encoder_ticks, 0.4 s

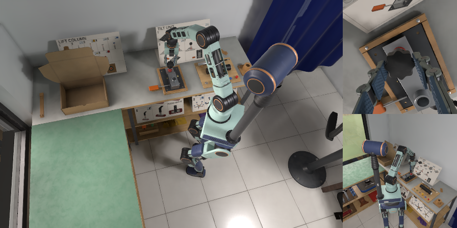R joints 39 37 0 94 -1 49 32, 443 -339 119, 0 -2 -100, -94 -33 1, 50. Torso joints 357. Base. Camera 188 743 1392, 9 -47 -88, -96 -29 6
2489,2467,2045,3113,2037,2607,2417,50,357,0,0,2048

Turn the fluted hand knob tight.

2402,2467,1925,3122,2138,2598,2903,38,358,0,0,2048
